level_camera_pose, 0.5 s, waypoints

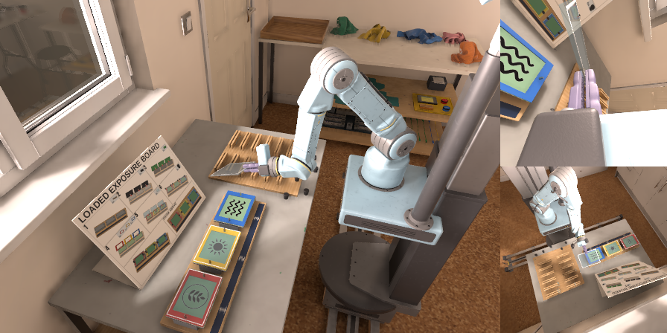R -19 748 865, -91 30 28, -16 -88 44, 3. Base. Camera 1665, -1 65 76, 100 1 0
R495687466409530528484412544003 B500500500

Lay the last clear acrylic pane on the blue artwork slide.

R496710447405513529488401505000
